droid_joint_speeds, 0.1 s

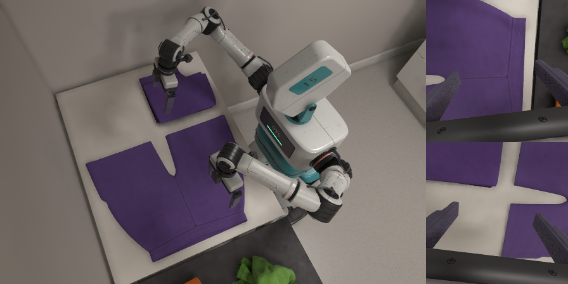R joints 142 57 -114 94 -69 102 -137, 451 -348 1022, 18 -3 -98, 15 99 0, 128. L joints 135 20 -106 81 -49 98 -123, 438 91 1035, 1 0 -100, 0 100 0, 128. Torso joints 205. Base. Camera 752 426 2243, -28 -37 -89, -86 50 6

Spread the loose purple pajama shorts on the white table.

[-0.20, -0.19, 0.04, -0.21, -0.11, -0.20, -0.08, 0.06, -0.12, -0.01, -0.03, -0.18, -0.19, -0.06, -0.21, 0.05, 0.000, 0.000, 0.000, 0.00]
